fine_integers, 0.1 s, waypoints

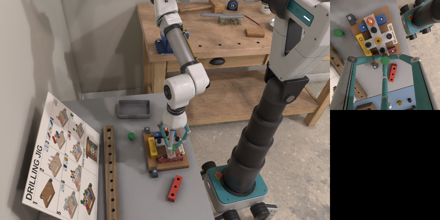R 434 52 105, 0 0 -100, -57 83 0, 22, tips 0 -17 198, 15 9 198, -15 9 199. Camera 660 639 944, -21 -67 -72, -97 25 5
43418,5244,10495,9281,-29976,-51,2233,0,-1706,19789,1531,932,19845,-1546,864,19878

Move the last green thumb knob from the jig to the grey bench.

43331,5260,10647,18229,-25598,49,1836,0,697,18896,-1514,-987,18343,1930,-771,18274
